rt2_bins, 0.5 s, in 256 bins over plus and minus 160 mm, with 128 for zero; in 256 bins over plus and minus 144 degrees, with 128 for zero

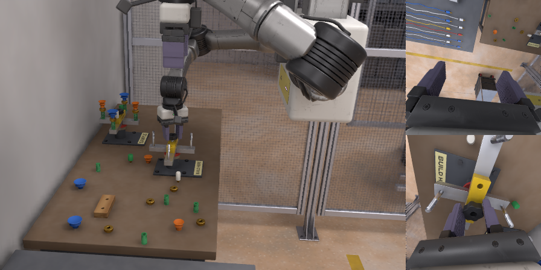R 439 -86 981, 0 0 -100, 90 43 0, 35. L 380 439 1387, 0 0 -100, 0 -100 0, 94. Base. Camera 299 1301 1592, 2 -92 -40, -100 -4 4

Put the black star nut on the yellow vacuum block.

0 127 128 128 128 128 73 255 128 128 128 128 128 128 0 128 128 128
